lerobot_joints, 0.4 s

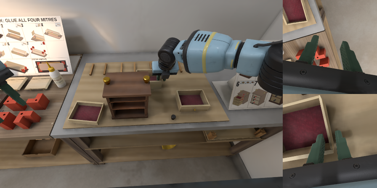R joints 117 19 -110 68 83 -61 55, 667 -132 59, 31 0 -95, -1 -100 0, 22. L joints 152 68 -107 128 -70 95 119, 373 303 259, 0 0 -100, -87 50 0, 44. Torso joints 416. Base. Head -3 50. Camera 186 -4 518, 64 -3 -77, -5 -100 0
{"right_j1.pos": 117.0, "right_j2.pos": 18.5, "right_j3.pos": -110.0, "right_j4.pos": 68.4, "right_j5.pos": 83.3, "right_j6.pos": -61.2, "right_j7.pos": 54.7, "right_grip.pos": 20, "left_j1.pos": 151.7, "left_j2.pos": 67.6, "left_j3.pos": -107.4, "left_j4.pos": 127.5, "left_j5.pos": -69.7, "left_j6.pos": 94.9, "left_j7.pos": 118.7, "left_grip.pos": 40, "t1.pos": 416.1, "forward.pos": 0.0, "left.pos": 0.0, "turn_left.pos": 0.0, "pan.pos": -3.0, "tilt.pos": 50.1}

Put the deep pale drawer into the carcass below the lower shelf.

{"right_j1.pos": 116.8, "right_j2.pos": 18.0, "right_j3.pos": -111.5, "right_j4.pos": 67.9, "right_j5.pos": 83.8, "right_j6.pos": -59.8, "right_j7.pos": 54.9, "right_grip.pos": 20, "left_j1.pos": 151.6, "left_j2.pos": 67.6, "left_j3.pos": -107.5, "left_j4.pos": 127.5, "left_j5.pos": -69.7, "left_j6.pos": 94.9, "left_j7.pos": 118.7, "left_grip.pos": 40, "t1.pos": 416.4, "forward.pos": -0.1, "left.pos": 0.0, "turn_left.pos": 0.0, "pan.pos": -3.1, "tilt.pos": 50.1}
